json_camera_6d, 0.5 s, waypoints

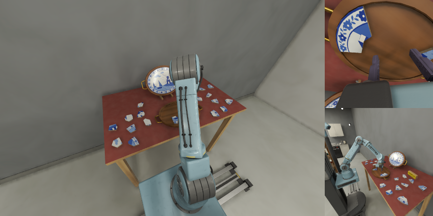R 186 -6 823, 0 71 70, -43 63 -64, 63. Base. Camera 626, 0 -72 -69
{"arm": {"position": [0.186, -0.006, 0.823], "rotation": [0.901, 0.305, -0.309, -0.434, 0.630, -0.645], "gripper": 0.063}, "base": [0.000, 0.000, 0.000]}

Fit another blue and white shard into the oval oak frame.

{"arm": {"position": [0.070, 0.046, 0.763], "rotation": [0.939, -0.237, 0.248, 0.343, 0.652, -0.676], "gripper": 0.063}, "base": [0.000, 0.000, 0.000]}
